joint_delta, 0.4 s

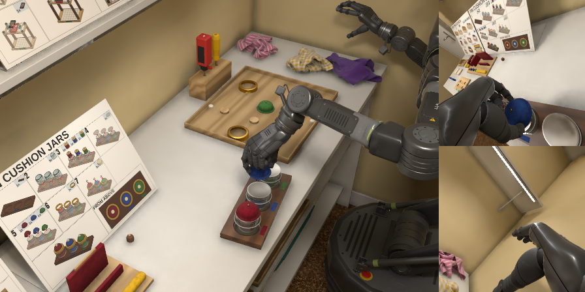R joints -20 10 16 141 2 -18 4, 410 -320 183, 89 -22 -41, 43 9 90, 96, tips 15 -12 123, 21 106 124, 4 106 125, -13 107 122, -28 104 102. L joints 99 94 -98 114 -126 74 -109, 401 527 132, 0 0 -100, -71 -71 0, 30, tips 15 -16 124, 15 -77 125, 6 -44 66, -10 -41 59, -22 -41 54. Torso joints 263. Base. Camera 43 1491 1025, 34 -70 -63, -90 -44 0

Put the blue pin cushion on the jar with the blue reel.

R501500500499500500500500t500500500i500500500r500500500 L493531504491505477467485t499494500i500505499m500500500r500500500l500500500
